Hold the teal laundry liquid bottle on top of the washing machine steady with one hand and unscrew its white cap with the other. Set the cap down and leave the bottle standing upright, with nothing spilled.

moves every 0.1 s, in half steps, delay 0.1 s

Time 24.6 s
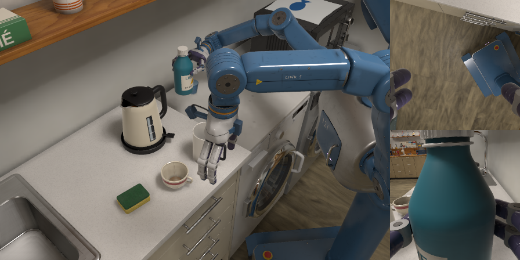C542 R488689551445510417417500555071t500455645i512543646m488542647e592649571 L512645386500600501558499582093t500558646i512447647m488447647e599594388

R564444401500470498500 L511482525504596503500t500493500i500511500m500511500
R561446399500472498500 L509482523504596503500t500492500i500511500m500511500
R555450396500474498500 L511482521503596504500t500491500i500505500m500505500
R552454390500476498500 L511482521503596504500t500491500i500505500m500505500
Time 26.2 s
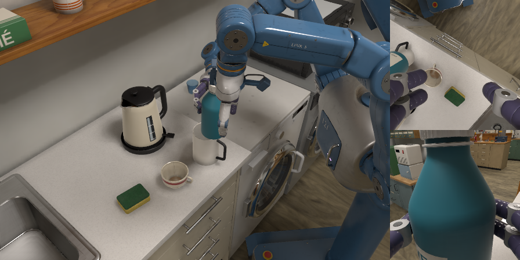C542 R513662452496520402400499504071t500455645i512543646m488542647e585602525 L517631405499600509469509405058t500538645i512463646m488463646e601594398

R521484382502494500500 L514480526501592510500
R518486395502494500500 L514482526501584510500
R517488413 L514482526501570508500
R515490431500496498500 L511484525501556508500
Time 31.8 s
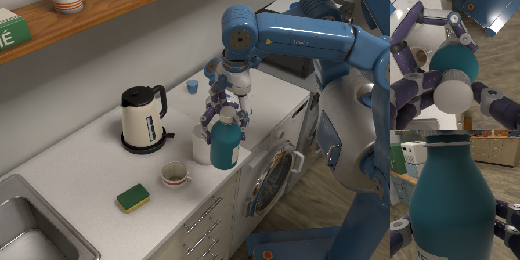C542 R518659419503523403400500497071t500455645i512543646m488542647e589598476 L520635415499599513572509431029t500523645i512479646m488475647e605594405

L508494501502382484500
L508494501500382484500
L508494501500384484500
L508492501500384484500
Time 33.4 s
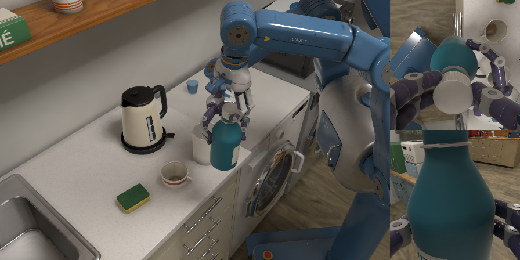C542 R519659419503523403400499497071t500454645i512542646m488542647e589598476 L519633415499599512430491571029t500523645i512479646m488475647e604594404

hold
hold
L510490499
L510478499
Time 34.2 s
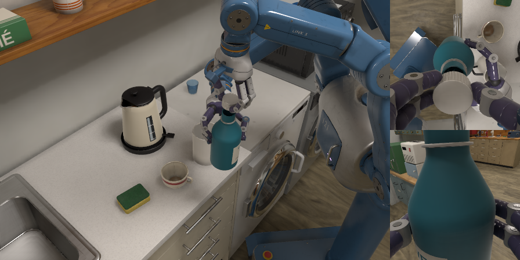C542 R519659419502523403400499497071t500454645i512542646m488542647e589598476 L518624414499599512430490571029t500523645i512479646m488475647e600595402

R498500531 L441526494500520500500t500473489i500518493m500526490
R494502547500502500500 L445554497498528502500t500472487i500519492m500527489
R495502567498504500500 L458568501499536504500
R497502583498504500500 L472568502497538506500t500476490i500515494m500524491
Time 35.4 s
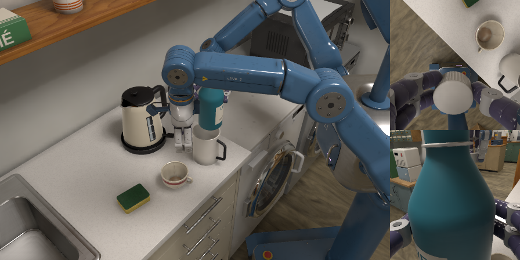C542 R510664471493516402400500507071t500454645i512542646m488542647e586609540 L490659413501600508502492600029t500523645i512479646m488475646e576611401

R491516616498512498500 L490564499499542504500
R491518618496514499500 L490566499497542504500t500474489i500517494m500525490
R493520614498514498500 L492562501497542504500t500472488i500519493m500527489
R494522610498514498500 L494560501499544504500
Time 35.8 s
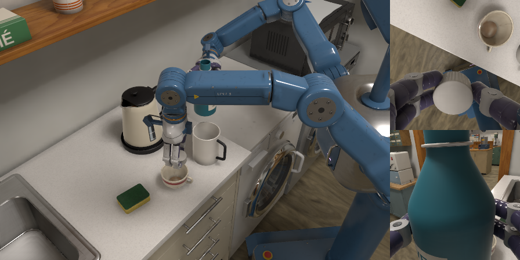C542 R506669495484513402401501516071t500454645i512542646m488542647e593626561 L486673413501600506533494594029t500523645i512479646m488475646e572614402

R494526612498516498500 L496564499498544502500t500475489i500517494m500525490
R494530610498516498500 L494564501498544502500t500472488i500519493m500527489
R494532606500518500500 L494566503498542502500t500473489i500517494m500526490
R493534602500520500500 L496568501498542502500i500518494
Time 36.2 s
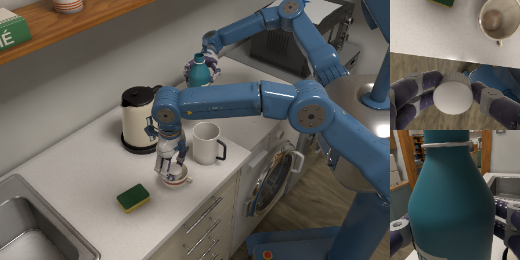C542 R502676517473511404404501527071t500454645i512542646m488542647e598640570 L483686413502600504561496579029t500523645i512479646m488475646e568619402

R493538600502522500500 L498570500498542502500t500478492i500514496m500523492
R492538594502524500500 L498570500498540502500t500477491i500514495
R490542592502526498500 L500576498498540500500t500480493i500512496m500521493
R487546588502528498500 L500578500498538500500
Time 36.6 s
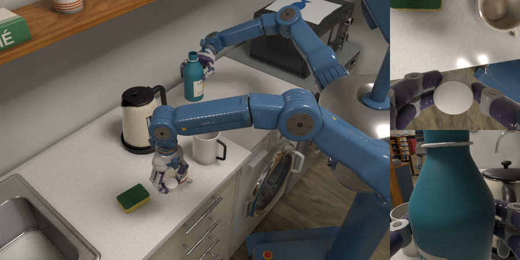C542 R496687538458511410409501542071t500454645i512542646m488542647e598649573 L480702413502600502583498556029t500524645i512479646m488475646e564626403

R485548583502530500500 L502578500498534500500
R482552575502532500500 L506576499500530500500
R479558569502534500500 L508574499500524498500
R476562562502534500500 L510570499500516498500
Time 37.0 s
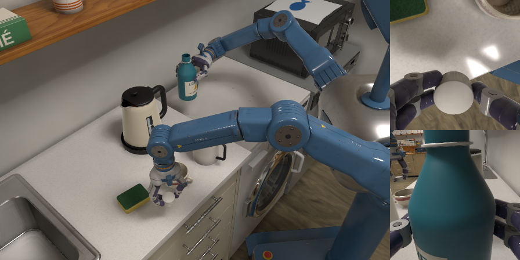C542 R489700556440511421420501561071t500454645i512542646m488542647e594653573 L477718413502600501594498535029t500524645i512479646m488475646e559634403

R471568552502534500500 L514566498500508498500
R469570540502530500500 L516558498
R475566525502524500500 L520548497
R482562514502520500500 L524544497499500496500
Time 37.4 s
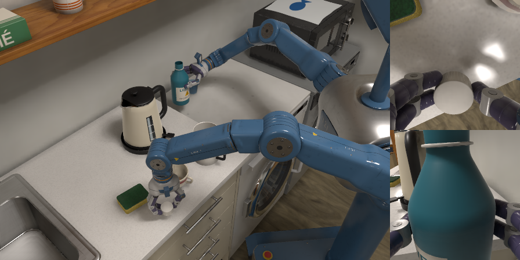C542 R481716567424512436435500576071t500454645i512542646m488542647e583658569 L475730413501600500595499530029t500524645i512479646m488475646e556642403

R491546505500514500500 L524534497
R498536500500508500500 L526528497
R502522498 L528522496
R506510497 L528520496
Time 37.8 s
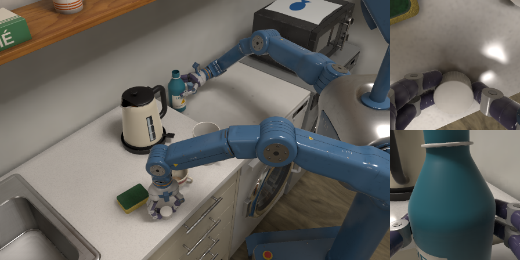C542 R478727569420511442441500581071t500454645i512542646m488542647e575665564 L475735413501600500595499530029t500524645i512479646m488475646e554646403

R506502497 L530516496
R508498499 L532514496
R508494501
hold
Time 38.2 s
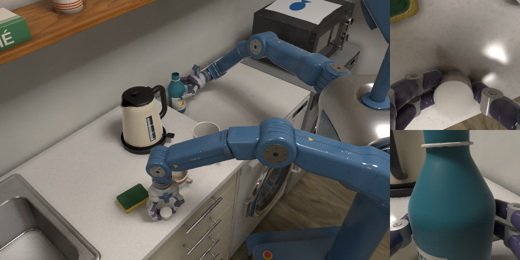C542 R477729569420511442441500581071t500454645i512542646m488542647e573667563 L474736413501600500595499530029t500524645i512479646m488475646e554647402

hold
hold
hold
hold
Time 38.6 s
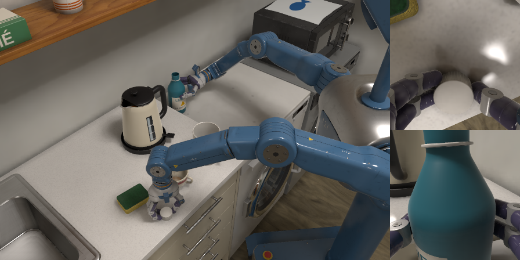C542 R477729569419511442441500581071t500454645i512542646m488542647e573667563 L474736413501600500595499530029t500524645i512479646m488475646e554647402

R506492499 L532514496
hold
hold
hold
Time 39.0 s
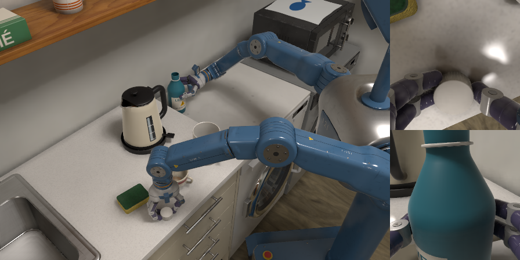C542 R477729569419511442441500581071t500454645i512542646m488542647e573667563 L475736413501600500595499530029t500524645i512479646m488475646e554647403

R508496501t500519498i500485499m500484498 Lt500488496i500506498m500512496
Rt500502500i500499500m500498500 L530512496t500499500i500501500m500501500
Rt500498500i500502500m500502500 Lt500502500i500498500m500498500
Rt500496500i500504500m500504500 L528510496t500504500i500496500m500496500
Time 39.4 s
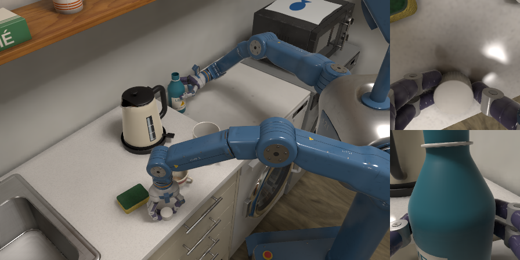C542 R477729569419511442441500581073t500453645i512543647m488543647e572668562 L475736413501600500595499530032t500525645i512478646m488474646e554647403

R517492506t500492500i500509500m500510500 L528504496t500509500i500489500m500491500
R528490512t500479499i500522499m500523499 L530494496t500516500i500483500m500485500
R546486528t500483500i500518500m500519500 L530472496t500512500i500486500m500490500
R564480540t500490500m500512500 L530452498t500507500i500492500
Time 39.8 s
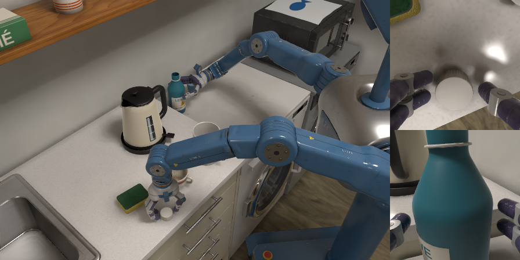C542 R480729571419511442441500581102t500439645i512557647m488558647e574667564 L475733413501600500595499530054t500536646i512466646m488464647e554645403

R575472547m500503500 L530440498
R577462546 L530440496
R561464536500500500500 L530456496
R543472521 L531478494
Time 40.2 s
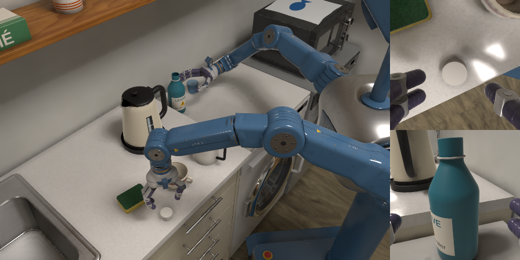C542 R494724581419511442442500581114t500434645i512565647m488565647e588665572 L474718413500600500595500530062t500540646i512462646m488461647e557639403

R523482507 L528500494
hold
R510490497
hold
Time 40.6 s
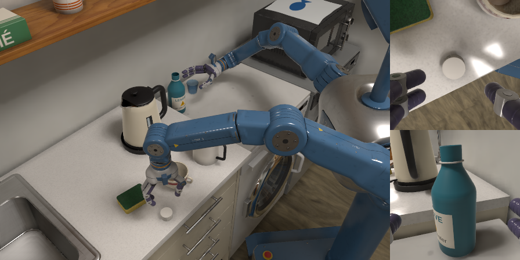C542 R496723583419511442442500581114t500434645i512565647m488565647e594665574 L475715413501600500595499530062t500540646i512462646m488461647e558637403

hold
hold
hold
hold
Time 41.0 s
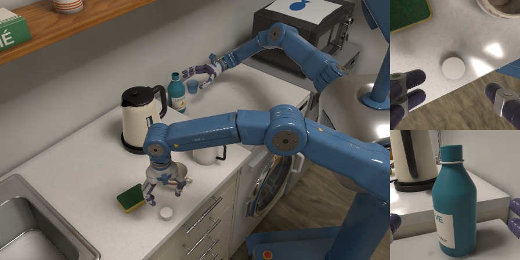C542 R496723583419511442442500581114t500434645i512565647m488565647e594665574 L475715413501600500595499530062t500540646i512462646m488461647e558637403

hold
L528514498
hold
hold
hold
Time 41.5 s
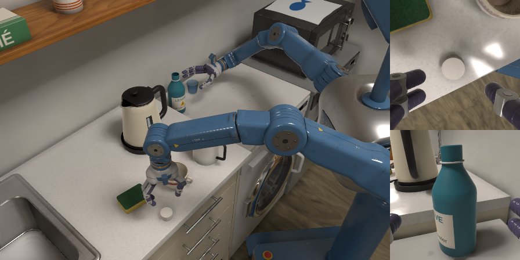C542 R496723583419511442442500581114t500434645i512565647m488565647e594665574 L475715413501600500595499530062t500540646i512462646m488461647e558637403

hold
hold
hold
hold
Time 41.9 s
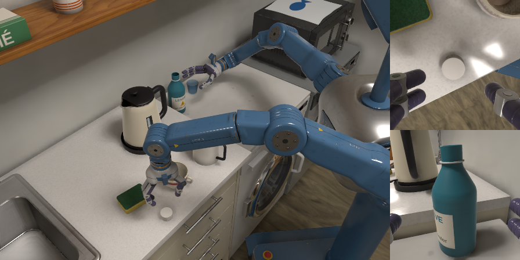C542 R496723583419511442442500581114t500434645i512565647m488565647e594665574 L475715413501600500595499530062t500540646i512462646m488461647e558637403

done
